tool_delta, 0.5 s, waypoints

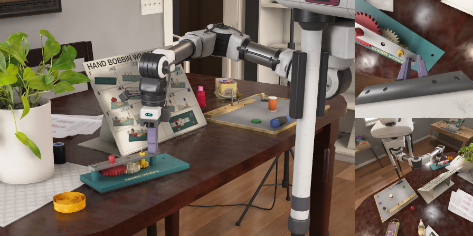R -72 513 1522, -3 100 2, 15 -1 99, 18. Base. Camera 583, 0 27 96, 100 1 0

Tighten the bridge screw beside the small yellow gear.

R500500500500500380500 B500500500
